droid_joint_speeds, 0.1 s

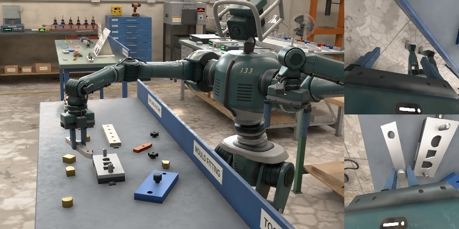R joints 94 29 -103 47 -80 84 -62, 624 -293 128, 1 1 -100, -98 19 -1, 26. L joints 148 77 -123 117 -69 105 -140, 339 359 284, 0 0 -100, 0 -100 0, 110. Torso joints 446. Base. Camera 1439 969 666, -69 -67 -27, -70 71 2

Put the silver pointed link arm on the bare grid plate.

[0.01, 0.02, 0.00, 0.04, 0.00, 0.00, 0.02, 0.87, 0.01, 0.01, 0.01, 0.02, 0.00, 0.01, 0.01, 0.00, 0.000, -0.100, -0.167, 0.00]
